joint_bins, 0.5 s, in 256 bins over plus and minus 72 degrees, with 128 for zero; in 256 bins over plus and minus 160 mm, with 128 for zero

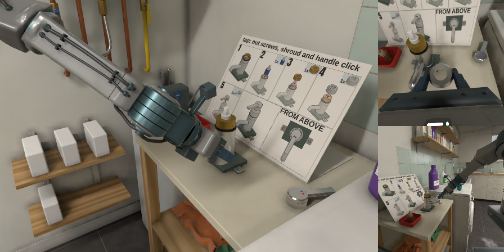R joints -48 50 -82 131 119 50 84, 570 -124 875, 72 -14 -68, -20 -98 -1, 56. Torso joints 398. Base. Camera 97 -405 1235, 70 54 -47, 61 -80 -1

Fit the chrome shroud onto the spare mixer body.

124 121 122 100 94 121 166 107 129 128 128 128
